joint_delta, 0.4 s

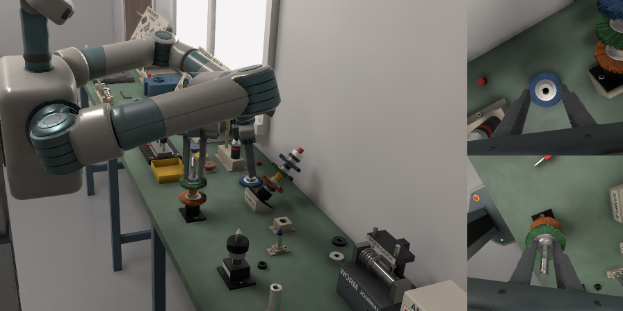R joints 106 13 -105 116 106 -81 37, 444 -18 983, -9 -15 -98, 87 -49 0, 30. L joints 94 28 -106 92 -95 69 46, 689 118 905, 17 -6 -98, -34 -94 0, 56. Torso joints 708. Base. Camera -14 -1385 1730, 35 83 -43, 93 -37 5

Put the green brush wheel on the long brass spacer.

R496500497504492505505526 B500500500
